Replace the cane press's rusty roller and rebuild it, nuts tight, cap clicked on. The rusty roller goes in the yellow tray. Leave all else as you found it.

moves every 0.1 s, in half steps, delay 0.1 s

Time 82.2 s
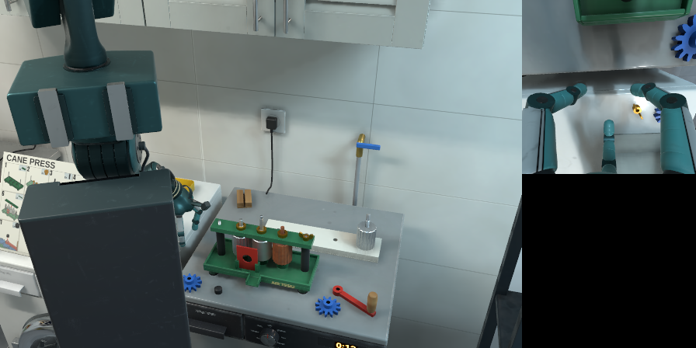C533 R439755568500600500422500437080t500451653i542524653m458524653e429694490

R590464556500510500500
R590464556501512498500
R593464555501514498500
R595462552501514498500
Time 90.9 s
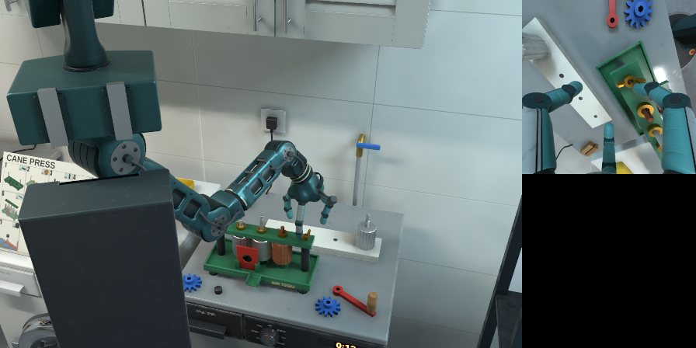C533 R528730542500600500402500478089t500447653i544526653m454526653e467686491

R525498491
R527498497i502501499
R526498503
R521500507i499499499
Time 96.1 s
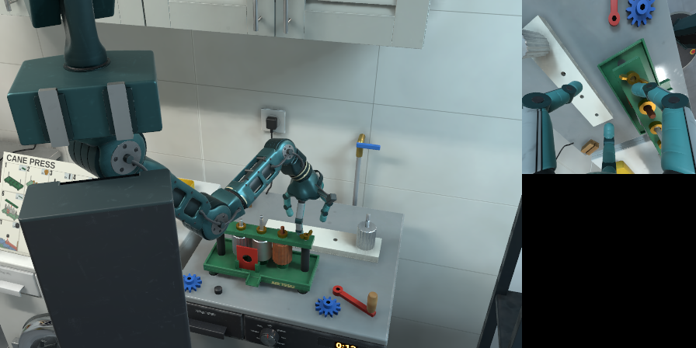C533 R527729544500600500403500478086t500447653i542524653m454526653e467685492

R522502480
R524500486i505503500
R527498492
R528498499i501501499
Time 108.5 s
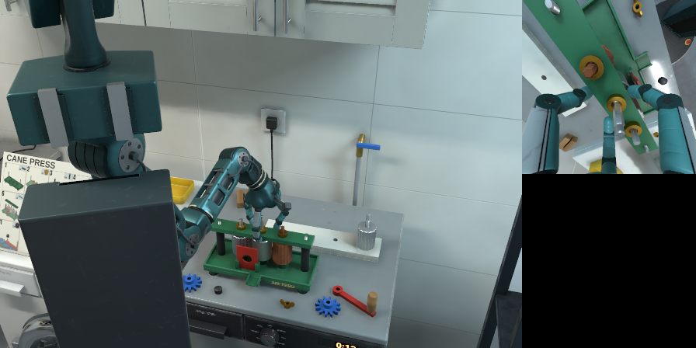C533 R499735543500600500402500478058t500465653i535520653m469518652e450695484

Rt500507497i486492496m509495496
Rt500511494i477487492m515491492
Rt500513494i475486491m517490492
hold
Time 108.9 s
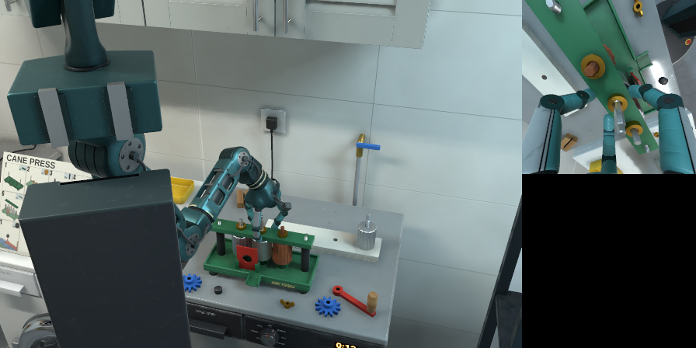C533 R499735543500600500402500478050t500470651i535520653m475515651e450695485

Rm513492494
Rt500509497
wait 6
R498484499
R500472500498500499500
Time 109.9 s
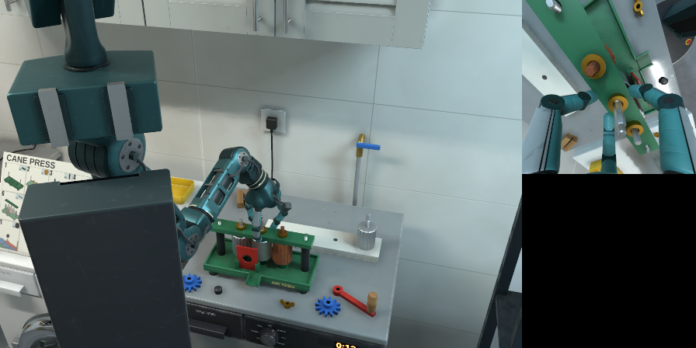C533 R499735544500600500402500478047t500473650i536521653m477513650e450695485

R500464500
R499462497
R499456497499500502500
R500456500
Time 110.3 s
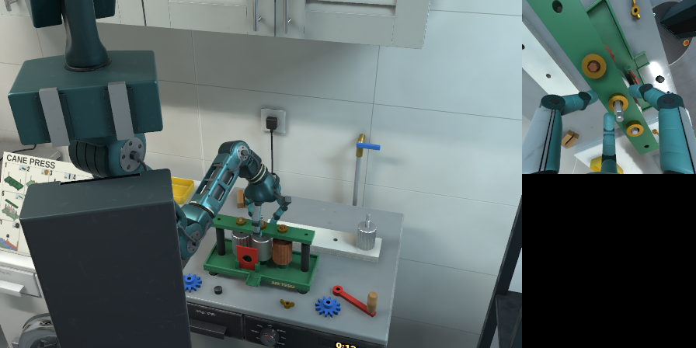C533 R499728543500600499402500478047t500473650i536521653m477513650e451694487

R500460500497500501500
R498464499
R499462502497500501500
R499462502497498501500
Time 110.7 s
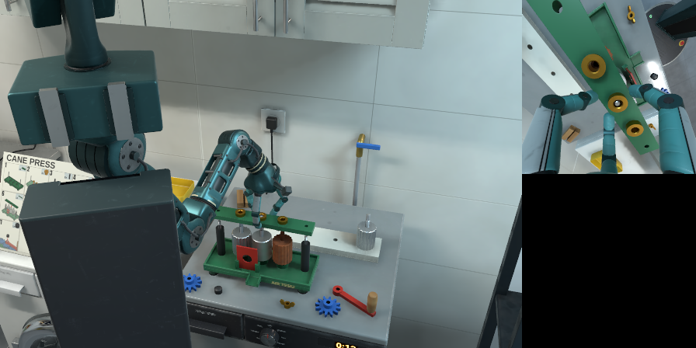C533 R499721544500600498402499478047t500473650i536521653m477513650e453692490

R499462502
R498460508497496501500
R493470530499490502500
R487484552500482500500
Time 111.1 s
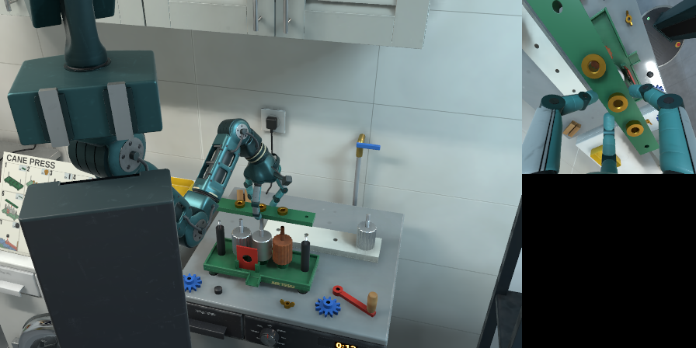C533 R498714545499600497403498476047t500473650i536521653m477513650e454689494

R482504575500472500500
R478518586500466500500
R477528588500462500500
R480530583500460500500
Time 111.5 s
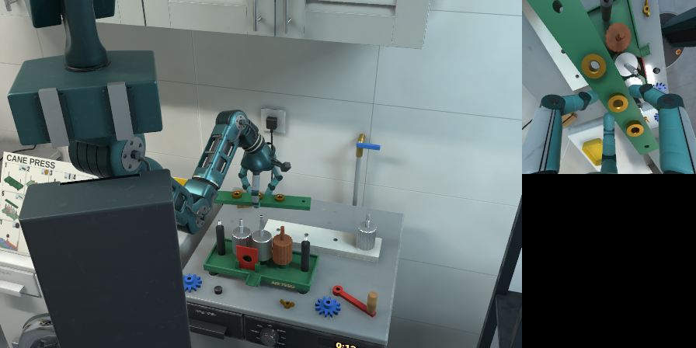C533 R495716560499600496410498457046t500474650i536521653m477513650e454684501

R480528578500460500500
R481528576503460499500
R482530579503460499500
R483532582502460501500
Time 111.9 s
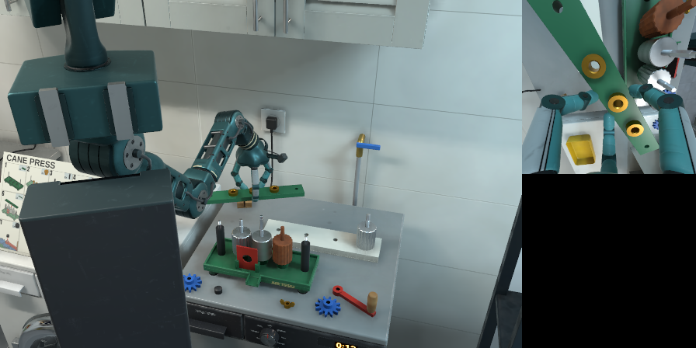C533 R491722575500600496423498436046t500474650i536521653m478513650e453680506

R482530583502464501500
R482530579503470499500
R486522563503478499500
R489514544501486498500
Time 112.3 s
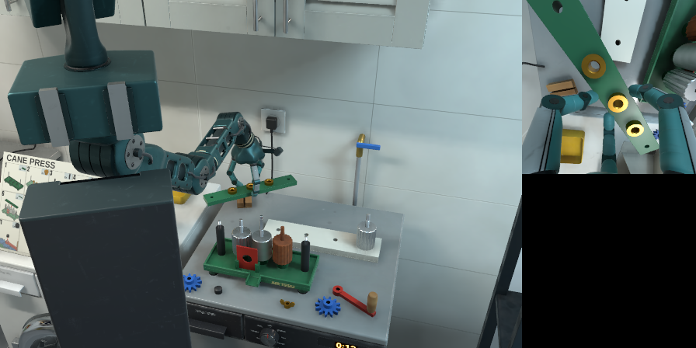C533 R488730591501600496441497419046t500474650i536521653m478513650e455669517

R494504524
hold
hold
hold
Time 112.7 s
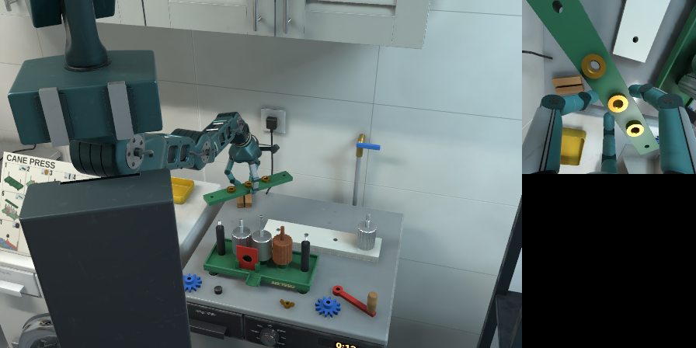C533 R486733597502600496446498416046t500474650i536521653m478513650e455659523

R501500498e502504501
R500510500e501516498
R500524500e501530498
R500538500e500540500
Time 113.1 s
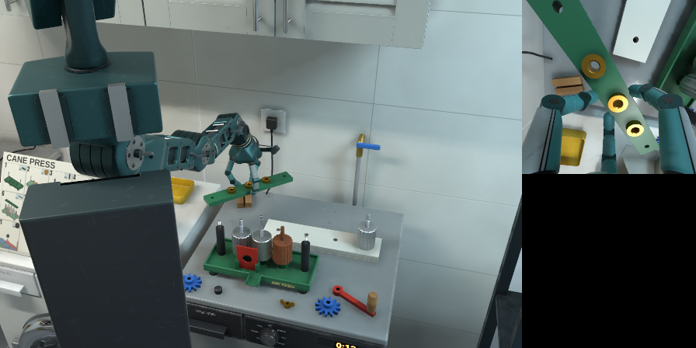C533 R487734597502600497446498416046t500474650i536521653m478513650e455661523

R500550500e501542503
R500554500500498500500e503540504
R499550502e501542503
R500544500e501544503
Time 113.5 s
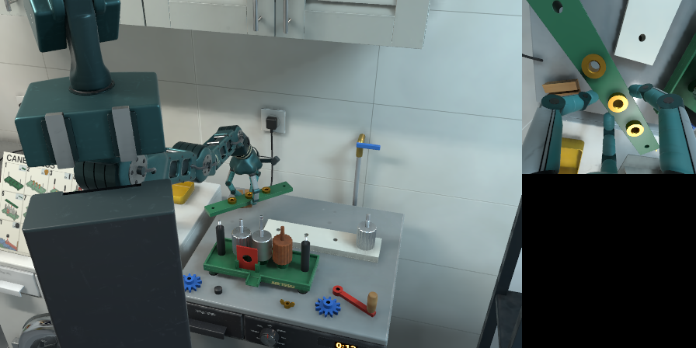C533 R486744597502600497447498415046t500474650i536521653m478513650e456669524

R500540500e498548499
R498540499e498548499
R498542499e498546499
R498542499e499544502
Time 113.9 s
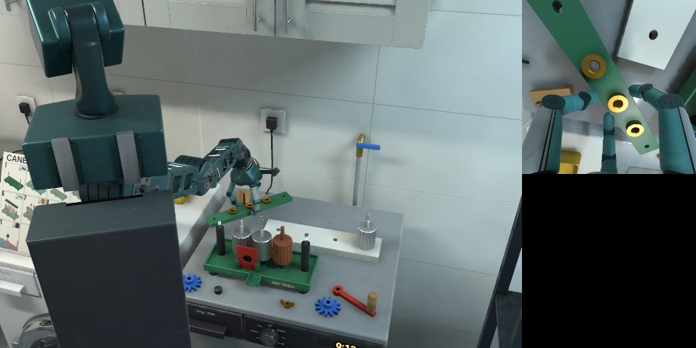C533 R486754598502600497447498415046t500474650i536521653m478513650e456679524

R500542500e500544500
R500538500e500548500
R500532500e499554497
R501520498e498546495
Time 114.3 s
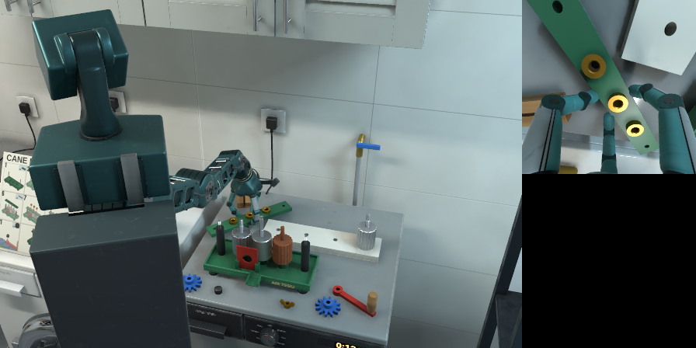C533 R486764598502600497447498415046t500474650i536521653m478513650e456689524

R501508498
hold
hold
hold
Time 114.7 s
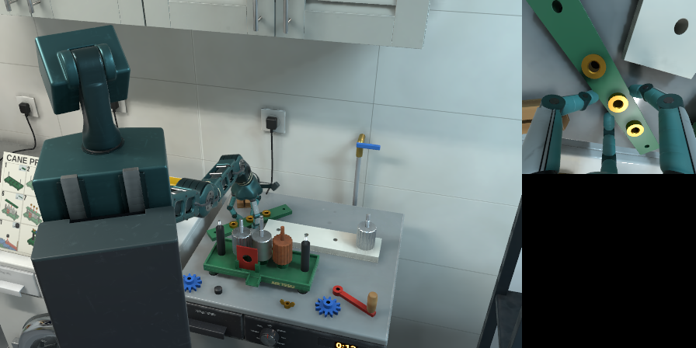C533 R486767598502600497447498415046t500474650i536521653m478513649e456694523

hold
R499502497t500505498i478487492m509495497
Rt500493501i489494497m497502501
R499500497t500480502i503502499m483510503
Rt500476503i508505500m478513503
R500498500t500479501i510506499m478513501
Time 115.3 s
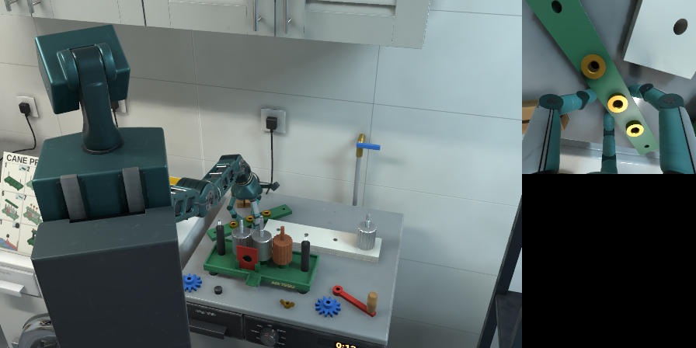C533 R487767597502600497447498415054t500467651i536521653m474515651e456694523

R497498501t500489500i507504500m483510500
Rt500497500m487507500
Rt500501500i499500500m497502500
Rm504498500
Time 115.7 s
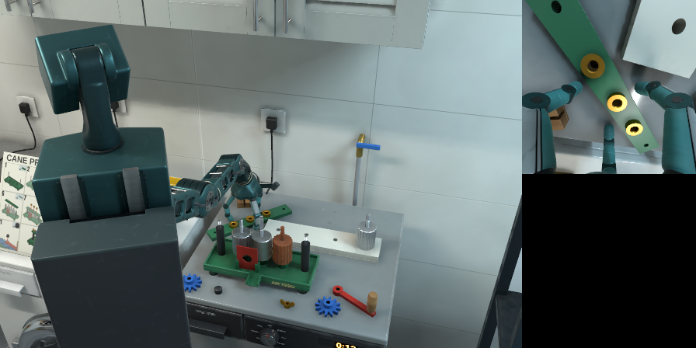C533 R486766598502600497447498415092t500447652i545526653m450529652e455694523

Ri499500500
Rm505497500
R500494500e499496497
R500480500e499484497
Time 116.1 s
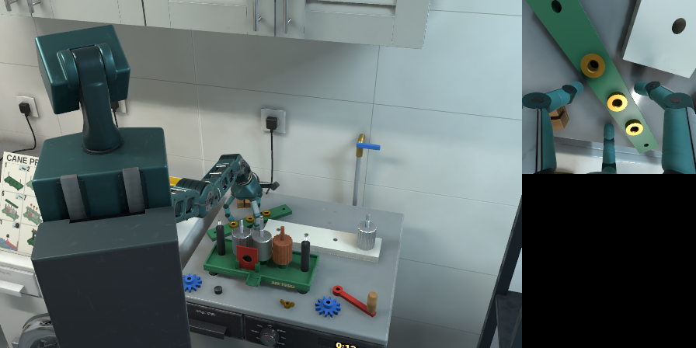C533 R486766597502600497447498415088t500448652i544526653m454526652e455694523

R500466500e501468498
R501454498e499462497
R501446498e499462497
R501450498e499462497
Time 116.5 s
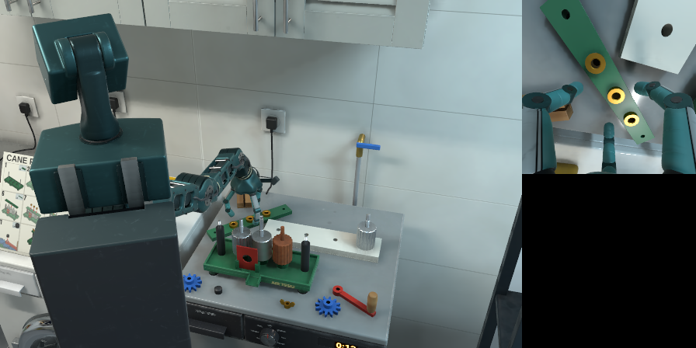C533 R486760598502600497447498415087t500448652i544526653m456526652e455689523

R500456500e501460498
R500462500e500460500
R500460500e500460500
R500458500e500460500
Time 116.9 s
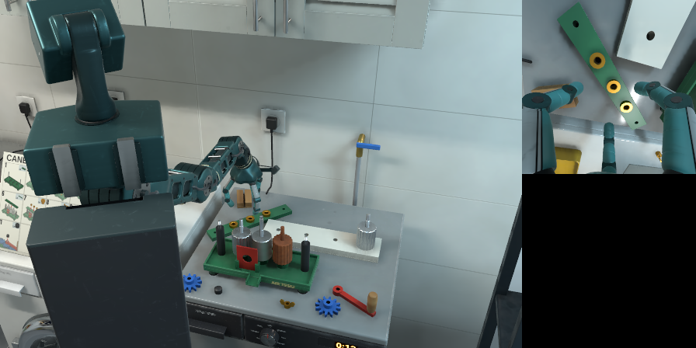C533 R487750597502600497447498415087t500448652i544526653m456526652e455681523

R500460500e500460500
R500462500e500460500
R500462500e500460500
R500462500e500460500
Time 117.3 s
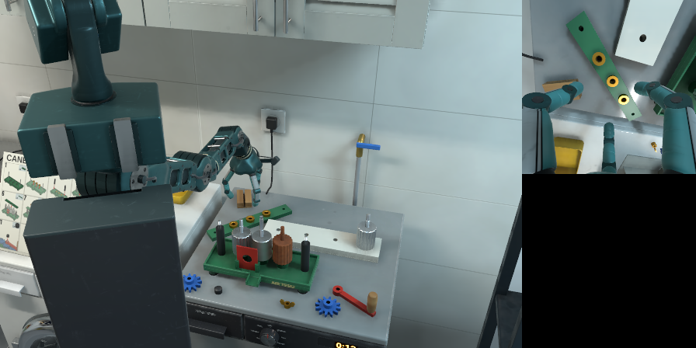C533 R487742597502600497447498415087t500448652i544526653m456526652e455673523

R500462500e500460500
R498462499e500460500
R500466500e500456500
R500478500e501458503
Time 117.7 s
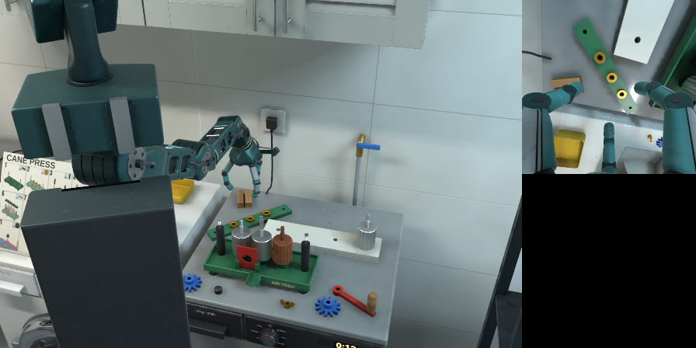C533 R487733597502600497447498415087t500448652i544526653m456526652e455663523

Re501474503
R498498499
hold
hold
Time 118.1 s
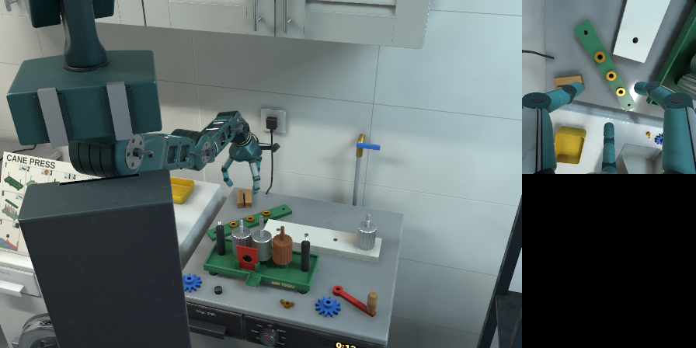C533 R487732597502600497447498415087t500448652i544526653m456526652e455660523

R500500500
R505498496500502500500t500504500i497498500m503498500
R517494482500506500500t500509500i492495500m508495500
R532488463500510500500t500512500i490494500m510494500
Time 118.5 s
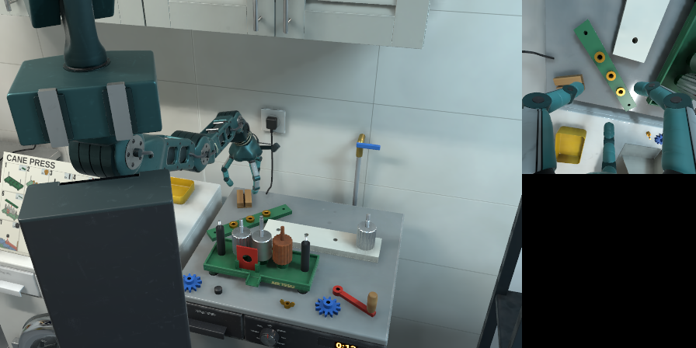C533 R487731597502600497446498416083t500450652i543525653m457525652e455660523

R549482440502518501500t500512500i490494500m510494500
R560476423502526501500t500512500i489494500m510494500
R562474415502534501500t500512500i489494500m510494500
R555474416500536500500t500510500i490494500m510494500
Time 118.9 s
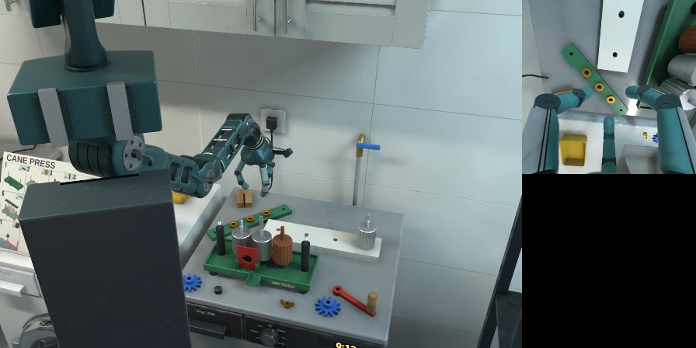C533 R497727584501600498435499424055t500465652i531518653m469518652e458672513

R548476417500536500500t500504499i495497498m505497499
R541476416500536500500t500501500i499499500m501500500
R535476414500538500500i499500500m501500500
R529476409500538500500t500507498i492495497m508495497
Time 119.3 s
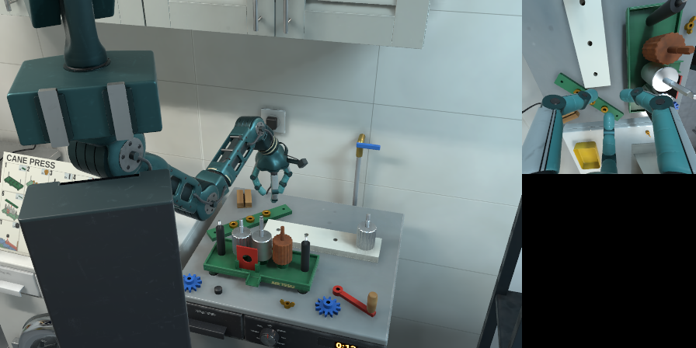C533 R507722567500600499418500443040t500472652i524514652m475514652e460680503

R523478403500538500500t500500501i500500501m500500501
R516482399500536500500t500502500i498499500m502499500
R511490401499532502500t500506498i493496497m507496497
R509502409497526501500t500500501i501501500m500500501
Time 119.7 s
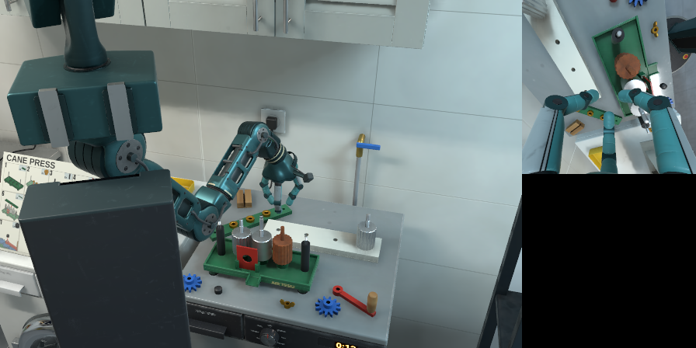C533 R511718545500600501405500469032t500475652i520512651m479512651e459689491

R507520438498518499500t500498501m498501501
R505528466498512499500
R501520489
R501508498
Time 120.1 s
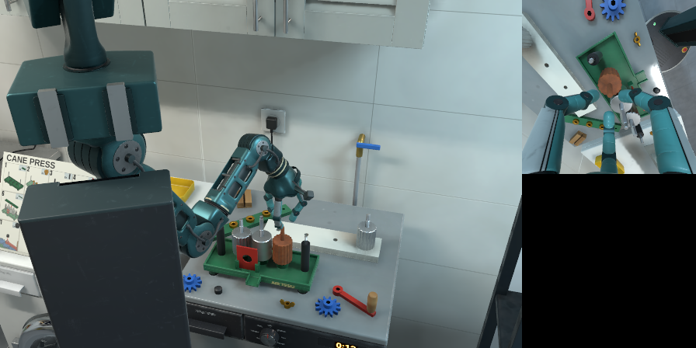C533 R512721536501600500402501478035t500474653i522513652m478513652e458692485

hold
hold
hold
hold
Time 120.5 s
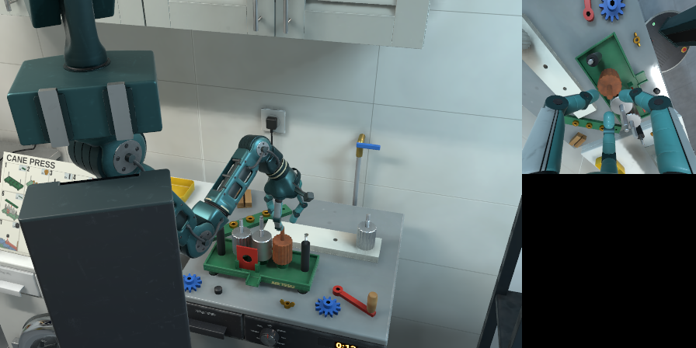C533 R512722536501600500402500478036t500473653i523513652m477513652e457692485

hold
R500500500
hold
R500502500
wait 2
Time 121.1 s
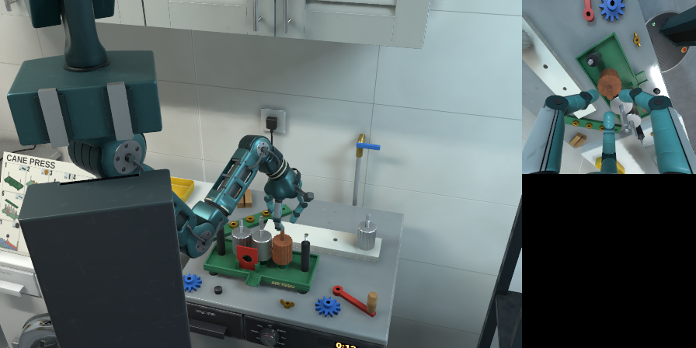C533 R512722536501600500402500478036t500473653i523513652m477513652e457692485

hold
R500518500t500505500i498499501m503498501
R500538500t500506500i497498501m504498501
R501544498t500506500i496498500m504497500
R500536500t500506500i495497500m506497500
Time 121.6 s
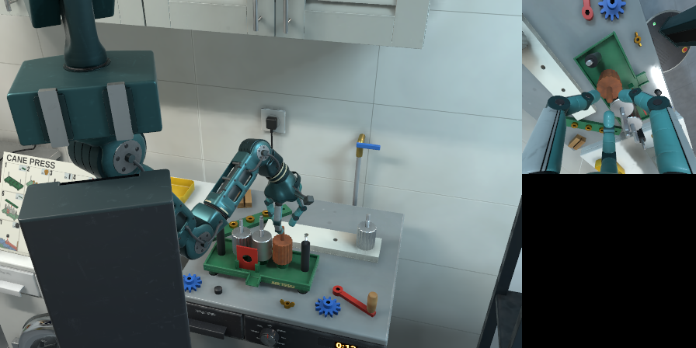C533 R512726536500600500402500478032t500477653i522512653m479512653e457693484

R498522499t500506500i495497500m506497500
Rt500506500m505497500
Rt500506500i495497500m506497500
Rt500506500i495497500m506497500
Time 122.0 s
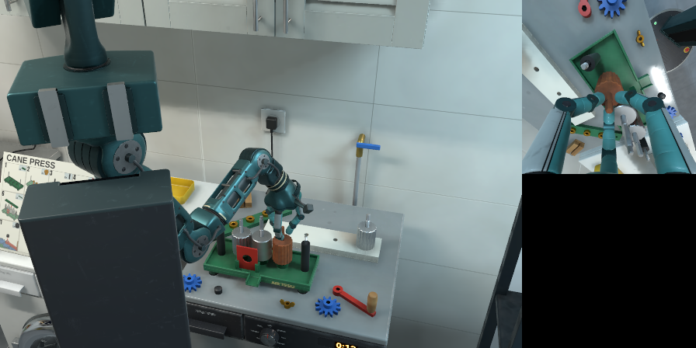C533 R512731536500600500402500478018t500484653i516509653m485509653e456694483

Rt500506500i495497500m506497500
Rt500502499i495497499m506496499
Rt500500499i495497499m502499498
Rt500508496i492495495m510494494
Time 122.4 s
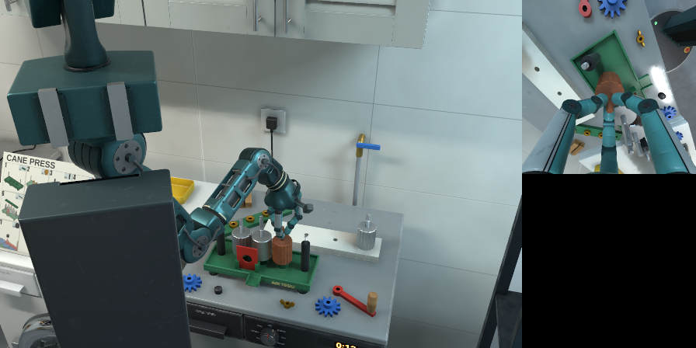C533 R512731536501600500402500478008t500488653i511507653m490506654e456694483

Rt500521489i478487485m524486483
Rt500529481i469482473m534480471
Rt500523486i474485480m528483478
R500500500i474485480
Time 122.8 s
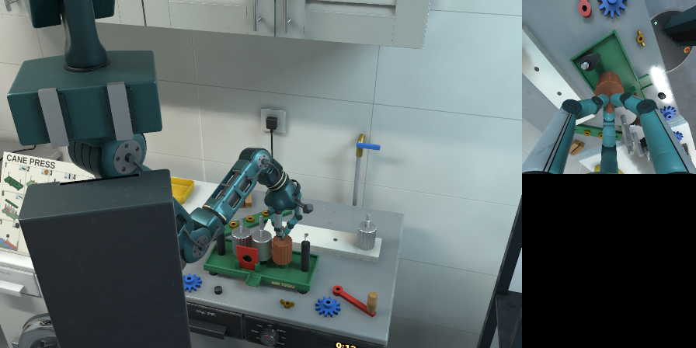C533 R512731536500600500402500478004t500491652i510506652m491505653e456694483

R500498500
R501488498
R500474500
R502464501t500524485i473484478m529483476
R501462503t500527482i470482474m532481472
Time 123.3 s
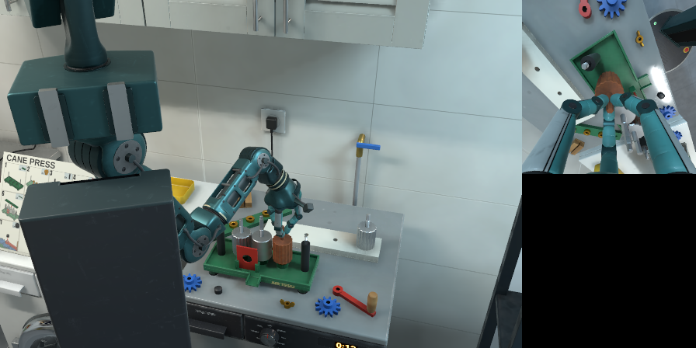C533 R512729536500600500402500478004t500491652i510506652m491505653e456694483

R504468509t500529480i467481470m535479468
R509474521t500530478i466480468m536479466
R517484536m536479466
R519490549m536479466
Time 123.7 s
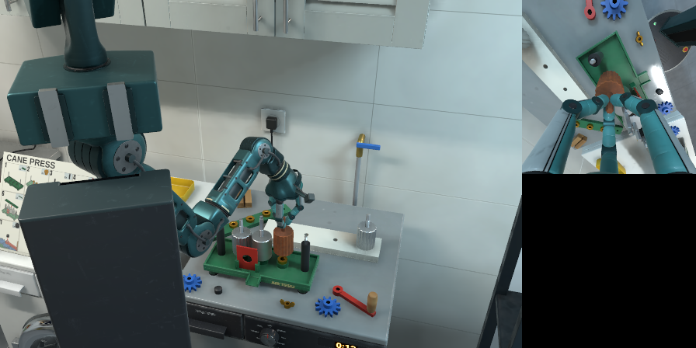C533 R513723538501600500402501478003t500491652i510505652m491505652e458692486

R522492555
R523492554
R519488545502500501500
R515480535
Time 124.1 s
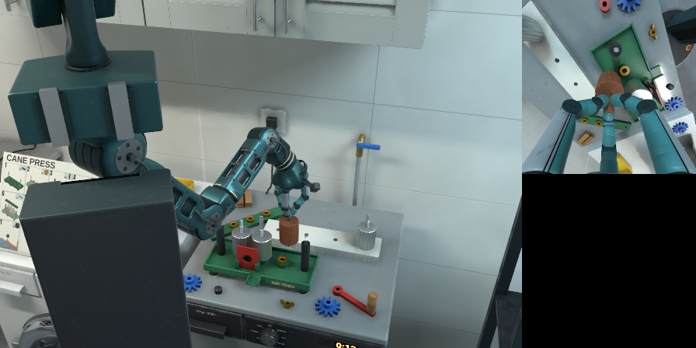C533 R518723548500600499402500478003t500491652i509505652m491505652e463685494

R509456521504500500500
R505430512507500499500
R502404501510500499500
R500390496512500500500
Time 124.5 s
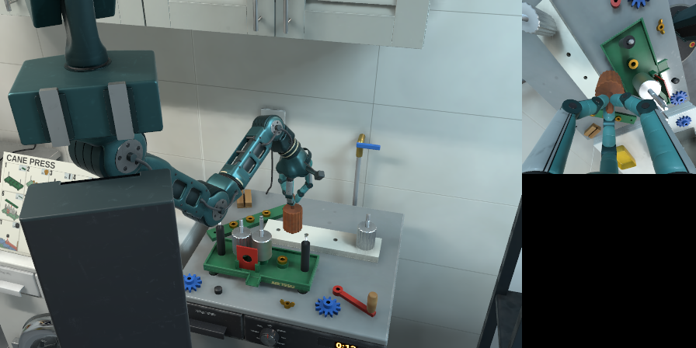C533 R520715554500600502402500478003t500491652i509505652m491505652e466681499

R499384493512500502500
R498384492514500503500
R498382492514500503500
R498384492512500502500
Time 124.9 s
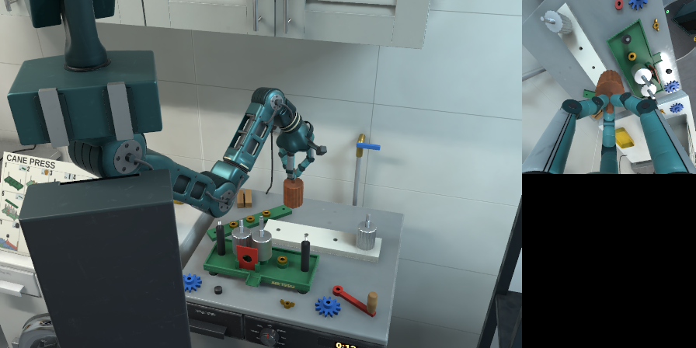C533 R520693553499599511402502478003t500491652i509505652m491505652e470676502

R495392493511500501500
R494406494509500500500
R496430495506498501500
R499452497
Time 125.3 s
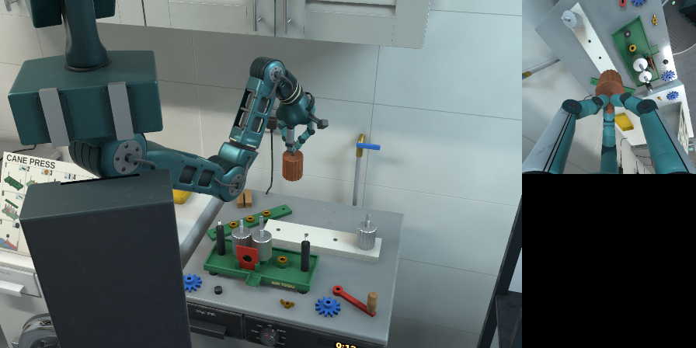C533 R519672552499598519402503478003t500491652i509505652m491505652e476667506

R499476497
hold
hold
R499496497502502501500t500530479i466480469m535478466
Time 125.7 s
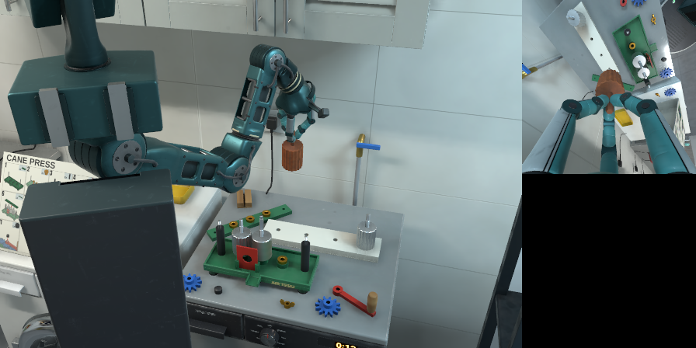C533 R519666552498598520403503478003t500491652i509505651m491505652e478664508

Ri466480469m535478466
Ri466480469m535478466
Ri466480469m535478466
Ri466480469m535478466
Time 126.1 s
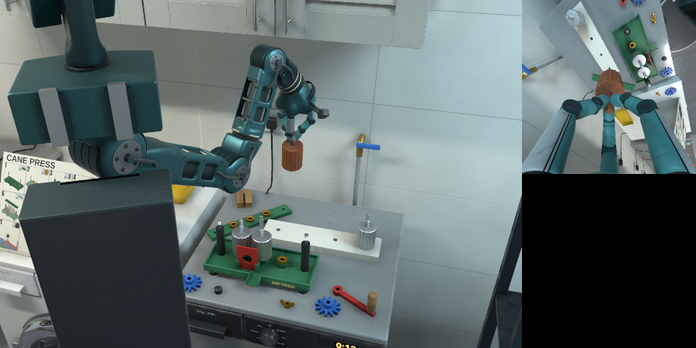C533 R519666552498598521402502478003t500491652i509505652m491505652e478664507

Ri466480469m535478466
Ri466480469m535478466
Ri466480469m535478466
Ri466480469m535478466
Ri466480469m535478466
Ri466480469m535478466
R498498499i466480469m535478466
R498504499i467480469m535478466e500508500
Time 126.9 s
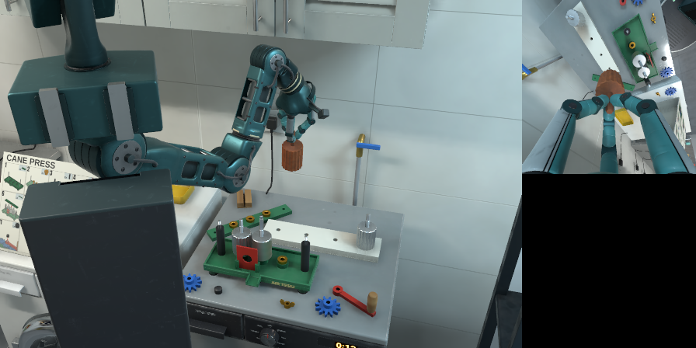C533 R519666552498598521402502478003t500491652i509505652m491505652e478664507

R496516498i467479469m535478466e500518500
R497526496i467479469m535477466e502530501
R499536497i467479469m535477466e502538501
R500544500i467479469m535477466e500546500
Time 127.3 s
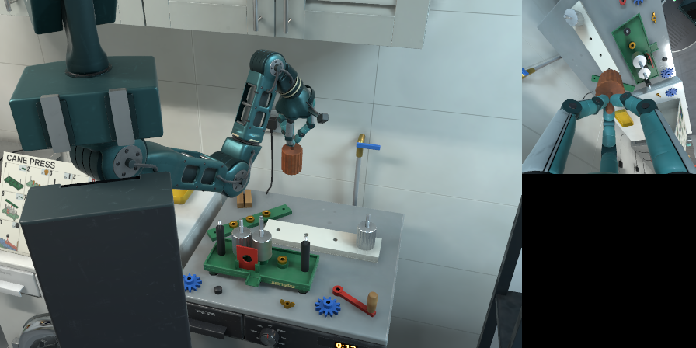C533 R519670552498598521402502478003t500491652i509505652m491505652e478668507

R500554500i467479469m535477466e497552496
R498548499i467479469m535477466e498548499
R499542497i467479469m535477466e500544500
R499536497i467479469m535477466e502542501
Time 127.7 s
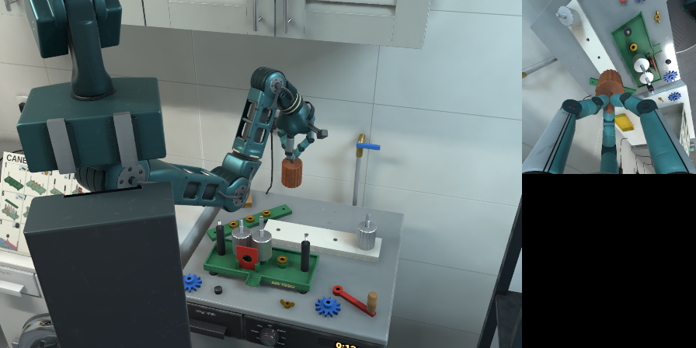C533 R519681552498598521402502478003t500491652i509505652m491505653e478678507

R499540497i467479469m535477466e500544500
R498542499i467479469m535477466e500544500
R498540499i467479469m535477466e500542500
R499536497i467479469m535477466e502540501
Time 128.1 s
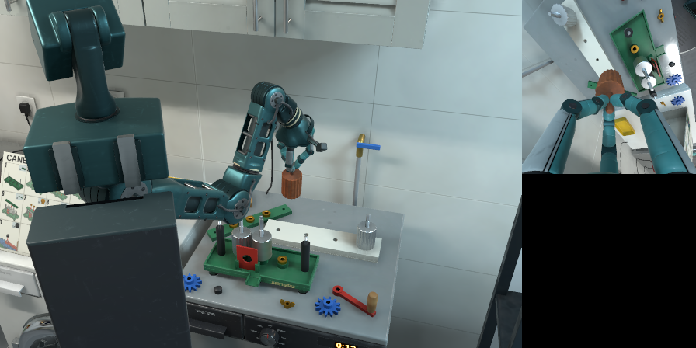C533 R519691552498598521402502478003t500491652i509505652m491505653e478689507

R499536497i467479469m535477466e502540501
R499538497i467479469m535477466e502540501
R498540499i467479469m535477466e500542500
R498538499i467479469m535477466e502540501
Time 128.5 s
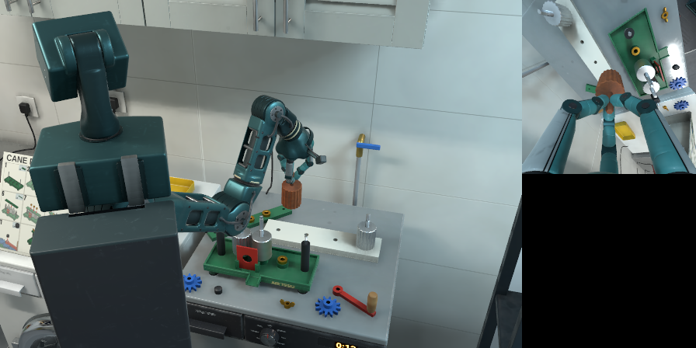C533 R519699552498598521402502478003t500491652i509505652m491505653e478698507

R500536500i467479469m535477466e502540501
R501536498i467479469m535477466e502540501
R499540497i467479469m535477466e500542500
R499538497i467479469m535477466e500542500
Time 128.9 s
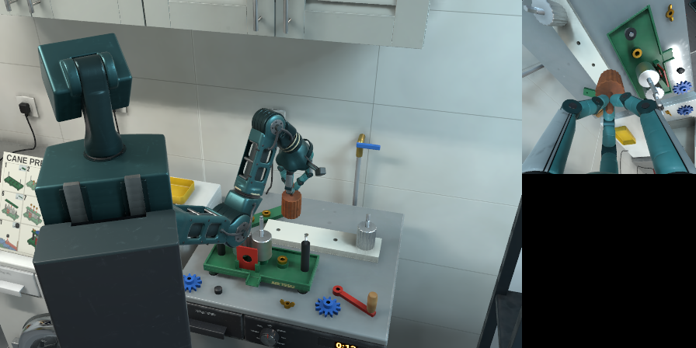C533 R519708552498598521402502478003t500491652i509505652m491505653e478706507

R498536499i467479469m535477466e501540503
R498536499i467479469m535477466e501540503
R498540499i467479469m535477466e500542500
R498536499i467479469m535477466e501538503
